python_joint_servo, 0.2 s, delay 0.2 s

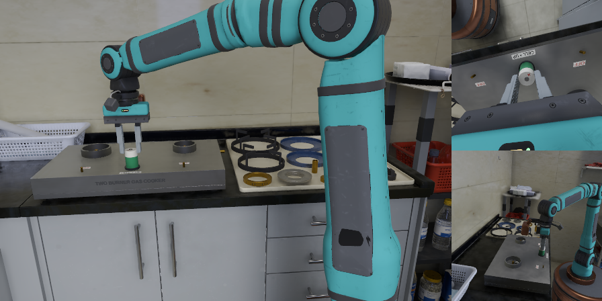R joints -49 2 101 0 77 50, 462 470 127, 0 0 -100, 0 100 0, 32. Camera -461 302 402, 95 -9 -30, -10 -99 -2
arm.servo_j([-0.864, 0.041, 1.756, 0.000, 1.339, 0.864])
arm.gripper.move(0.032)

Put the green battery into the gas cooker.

arm.servo_j([-0.864, 0.044, 1.773, 0.000, 1.319, 0.865])
arm.gripper.move(0.022)
